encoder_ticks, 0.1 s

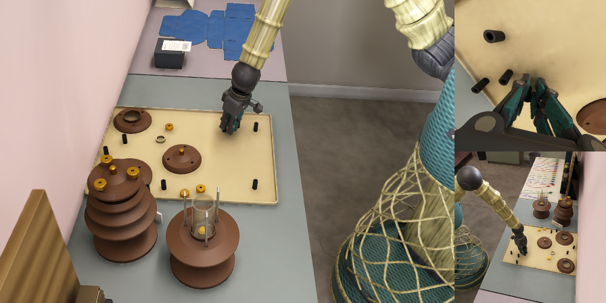R joints 144 28 -14 118 -69 -22 -78, 602 -517 838, 9 -20 -98, 91 42 0, 13. Torso joints 602. Base. Camera 1189 420 1765, -39 -62 -69, -87 49 5
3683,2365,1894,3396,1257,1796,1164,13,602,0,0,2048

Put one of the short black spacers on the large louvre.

3694,2368,1896,3398,1264,1787,1156,9,602,0,0,2048
